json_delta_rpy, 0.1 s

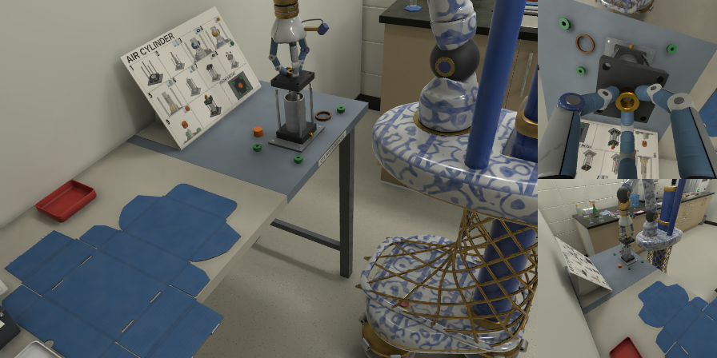R 434 137 1025, -2 0 -100, 25 97 -1, 23, tips 0 -20 146, 18 9 146, -17 10 146. Base. Camera -215 1106 1580, 49 -62 -61, -82 -56 -10

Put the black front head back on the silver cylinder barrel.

{"arm": {"grip": 0.06}}
